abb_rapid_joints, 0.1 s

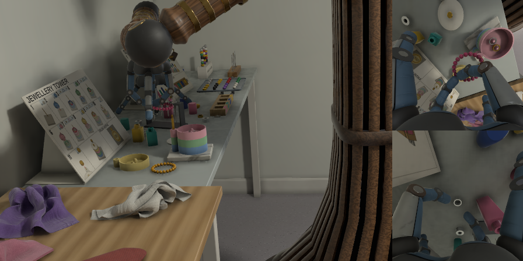R joints 62 80 -118 86 80 -61 -81, 656 -471 25, 0 0 -100, -34 94 0, 50, tips 0 -35 164, 146 0 157, 0 35 164, -146 0 157. L joints 32 64 -94 115 60 -97 91, 555 11 164, 7 1 -100, -99 -16 -7, 1, tips 0 10 163, 123 0 173, 0 -10 162, -122 0 174. Torso joints 415. Base. Camera 173 1620 566, 14 -95 -29, -99 -12 -9
T_ROB_R: MoveAbsJ [61.9,79.7,-118.2,86.0,80.5,-61.3,-80.6], vmax, fine, tool0;
T_ROB_R: g_MoveTo 49.7;
T_ROB_R: Set_thumb [0.0,-34.6,164.2];
T_ROB_R: Set_index [146.2,0.1,157.2];
T_ROB_R: Set_middle [0.2,34.7,164.3];
T_ROB_R: Set_ring [-146.4,0.0,157.0];
T_ROB_L: MoveAbsJ [31.6,63.8,-94.2,115.1,60.4,-97.1,91.3], vmax, fine, tool0;
T_ROB_L: g_MoveTo 0.7;
T_ROB_L: Set_thumb [0.0,10.5,162.6];
T_ROB_L: Set_index [122.9,-0.2,173.4];
T_ROB_L: Set_middle [0.3,-9.9,162.4];
T_ROB_L: Set_ring [-122.0,-0.1,173.6];
Set_torso [415.3];
Set_base [0.0,0.0,0.0];

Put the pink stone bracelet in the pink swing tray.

T_ROB_R: MoveAbsJ [61.9,79.7,-118.3,86.0,80.4,-61.3,-80.6], vmax, fine, tool0;
T_ROB_R: Set_thumb [0.0,-34.7,164.8];
T_ROB_R: Set_middle [0.2,34.6,164.8];
T_ROB_R: Set_ring [-146.8,0.0,156.5];
T_ROB_L: MoveAbsJ [33.1,66.6,-98.1,122.3,59.6,-94.7,79.0], vmax, fine, tool0;
T_ROB_L: g_MoveTo 0.0;
T_ROB_L: Set_thumb [0.0,7.9,160.2];
T_ROB_L: Set_index [122.0,-0.2,173.8];
T_ROB_L: Set_middle [0.0,-6.3,159.3];
T_ROB_L: Set_ring [-121.4,-0.1,173.7];
